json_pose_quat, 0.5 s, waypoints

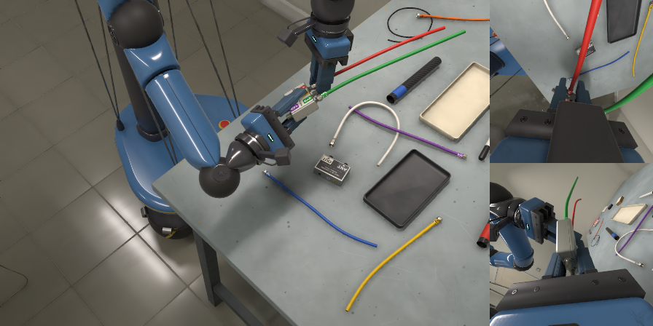R 572 -161 221, 14 98 15, 66 2 -75, 24. L 576 -105 221, 8 -13 -99, 80 -58 14, 21. Base. Camera 876 -720 932, -35 44 -83, 79 61 -1
{"right": {"position": [0.572, -0.161, 0.221], "rotation": [0.691, -0.625, -0.184, -0.312], "gripper": 0.024}, "left": {"position": [0.576, -0.105, 0.221], "rotation": [0.078, 0.890, 0.450, 0.004], "gripper": 0.021}, "base": [0.000, 0.000, 0.000]}

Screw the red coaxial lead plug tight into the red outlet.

{"right": {"position": [0.571, -0.160, 0.222], "rotation": [0.691, -0.625, -0.185, -0.313], "gripper": 0.001}, "left": {"position": [0.574, -0.103, 0.222], "rotation": [0.077, 0.889, 0.451, 0.001]}}
